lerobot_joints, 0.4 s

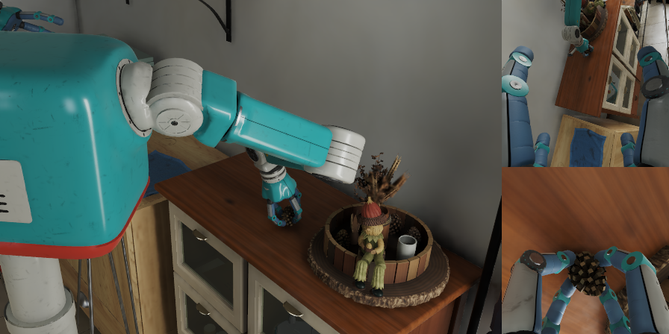R joints 24 62 -50 99 -137 78 -7, 397 -456 27, 12 -29 -95, -67 -73 14, 29, tips 0 -23 123, 22 0 123, 0 20 123, -21 0 123. L joints 51 49 -22 125 -77 71 -105, 354 77 440, 0 -84 -54, -100 2 -2, 126, tips 0 73 123, 73 0 123, 0 -73 123, -73 0 123. Torso joints 658. Camera -784 -481 799, 88 9 -47, 11 -99 1
{"right_j1.pos": 24.1, "right_j2.pos": 61.8, "right_j3.pos": -49.8, "right_j4.pos": 98.9, "right_j5.pos": -137.4, "right_j6.pos": 77.6, "right_j7.pos": -6.6, "right_grip.pos": 23, "right_thumb_x.pos": 0.0, "right_thumb_y.pos": -22.8, "right_thumb_z.pos": 122.6, "right_index_x.pos": 21.9, "right_index_y.pos": 0.0, "right_index_z.pos": 122.6, "right_middle_x.pos": 0.0, "right_middle_y.pos": 19.7, "right_middle_z.pos": 122.7, "right_ring_x.pos": -21.1, "right_ring_y.pos": 0.0, "right_ring_z.pos": 122.8, "left_j1.pos": 51.3, "left_j2.pos": 49.0, "left_j3.pos": -21.7, "left_j4.pos": 125.4, "left_j5.pos": -76.6, "left_j6.pos": 70.7, "left_j7.pos": -104.6, "left_grip.pos": 100, "left_thumb_x.pos": 0.0, "left_thumb_y.pos": 72.7, "left_thumb_z.pos": 123.1, "left_index_x.pos": 72.8, "left_index_y.pos": 0.0, "left_index_z.pos": 123.1, "left_middle_x.pos": 0.0, "left_middle_y.pos": -72.8, "left_middle_z.pos": 123.1, "left_ring_x.pos": -72.8, "left_ring_y.pos": 0.0, "left_ring_z.pos": 123.1, "t1.pos": 658.4}

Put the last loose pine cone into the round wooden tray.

{"right_j1.pos": 28.1, "right_j2.pos": 62.7, "right_j3.pos": -45.8, "right_j4.pos": 98.1, "right_j5.pos": -131.0, "right_j6.pos": 90.0, "right_j7.pos": 3.3, "right_grip.pos": 11, "right_thumb_x.pos": 0.0, "right_thumb_y.pos": -17.6, "right_thumb_z.pos": 120.5, "right_index_x.pos": 13.9, "right_index_y.pos": 0.0, "right_index_z.pos": 119.4, "right_middle_x.pos": 0.0, "right_middle_y.pos": 11.1, "right_middle_z.pos": 119.0, "right_ring_x.pos": -12.1, "right_ring_y.pos": 0.0, "right_ring_z.pos": 118.9, "left_j1.pos": 51.3, "left_j2.pos": 49.0, "left_j3.pos": -21.7, "left_j4.pos": 125.3, "left_j5.pos": -76.6, "left_j6.pos": 70.7, "left_j7.pos": -104.7, "left_grip.pos": 100, "left_thumb_x.pos": 0.0, "left_thumb_y.pos": 72.7, "left_thumb_z.pos": 123.1, "left_index_x.pos": 72.8, "left_index_y.pos": 0.0, "left_index_z.pos": 123.1, "left_middle_x.pos": 0.0, "left_middle_y.pos": -72.8, "left_middle_z.pos": 123.1, "left_ring_x.pos": -72.8, "left_ring_y.pos": 0.0, "left_ring_z.pos": 123.1, "t1.pos": 658.4}
